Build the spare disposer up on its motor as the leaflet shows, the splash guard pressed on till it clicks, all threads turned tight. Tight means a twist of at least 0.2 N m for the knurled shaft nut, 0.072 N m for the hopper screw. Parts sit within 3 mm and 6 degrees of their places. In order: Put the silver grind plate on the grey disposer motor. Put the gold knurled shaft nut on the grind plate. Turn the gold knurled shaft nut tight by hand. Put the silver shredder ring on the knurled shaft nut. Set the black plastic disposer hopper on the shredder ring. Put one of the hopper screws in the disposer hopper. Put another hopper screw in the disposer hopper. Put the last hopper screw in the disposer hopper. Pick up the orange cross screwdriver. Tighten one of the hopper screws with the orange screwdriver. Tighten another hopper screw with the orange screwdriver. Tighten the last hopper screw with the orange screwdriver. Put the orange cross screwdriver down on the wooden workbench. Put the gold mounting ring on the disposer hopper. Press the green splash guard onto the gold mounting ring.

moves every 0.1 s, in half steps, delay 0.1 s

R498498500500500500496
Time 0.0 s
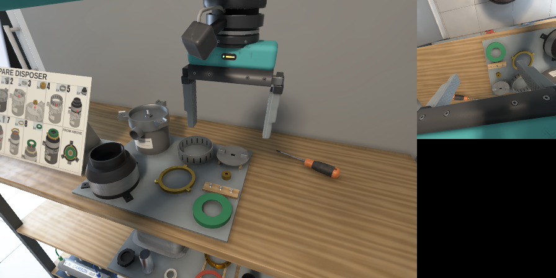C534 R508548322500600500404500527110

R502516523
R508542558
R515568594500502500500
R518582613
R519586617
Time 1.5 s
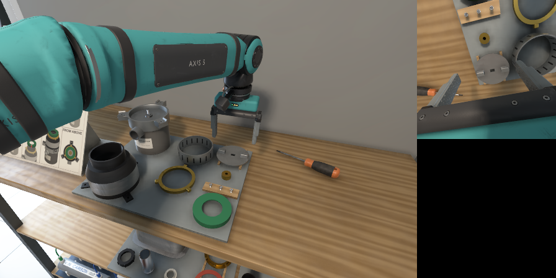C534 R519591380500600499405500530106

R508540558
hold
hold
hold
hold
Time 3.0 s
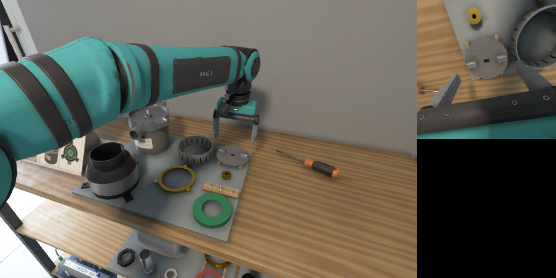C534 R520598390500600500405500530106

R498558502500504500500
R498558500
R498550500
R496540497
R498526500
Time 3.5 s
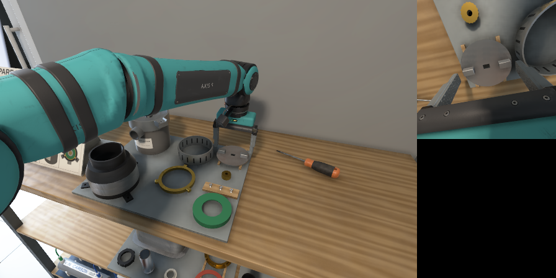C534 R520608390500600500405500532106

hold
R498502500
hold
hold
hold
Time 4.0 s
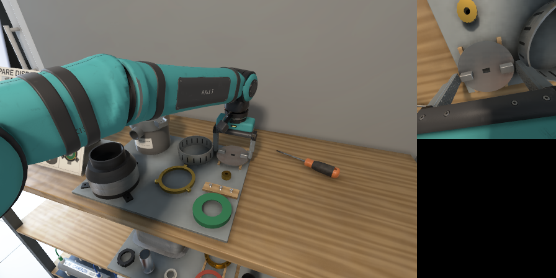C534 R520612390500600500405500532106

R498496498500500500460
R498496498500500500460
R498496500500500500460
R498496500500500498490
R498482500500500500490
R498456500500500500490
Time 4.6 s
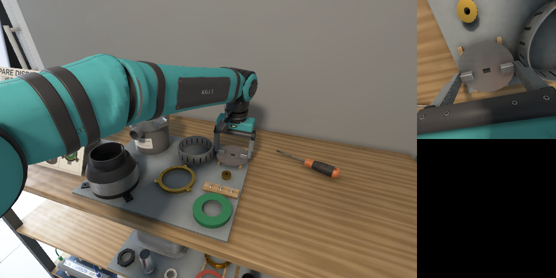C534 R520612390500600500405500532100

R490430500
R473412503
R450404509
R424404514
R407402519
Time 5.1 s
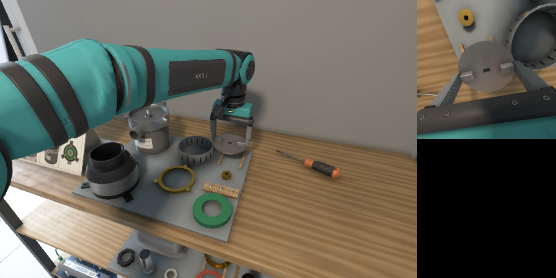C534 R516598391500600500405500532100

R398404522
R396406524
R394408521
R392418523
R388430524500498500500
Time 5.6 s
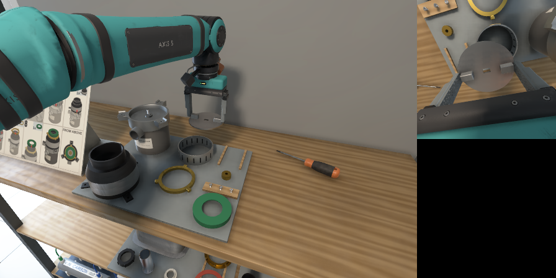C534 R496580396500600500405500532100

R383448525
R379466527
R373486527
R369500529
R364508530
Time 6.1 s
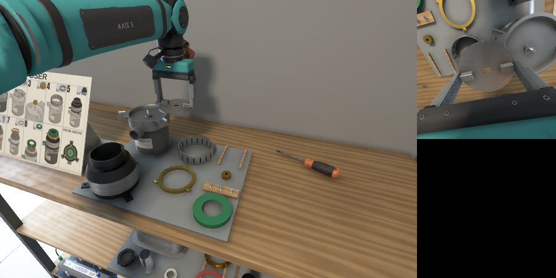C534 R472572402500600500405500531100

R365512528
R388512522
R428506513
hold
hold
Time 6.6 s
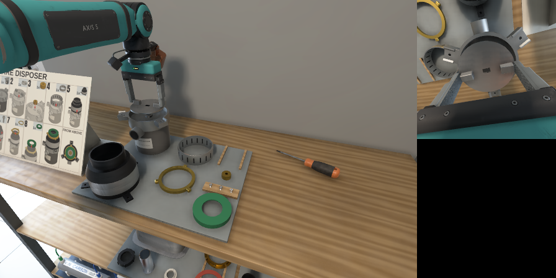C534 R449575407500600500405501531100

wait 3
R500496498
R502496498
hold
hold
R500496498
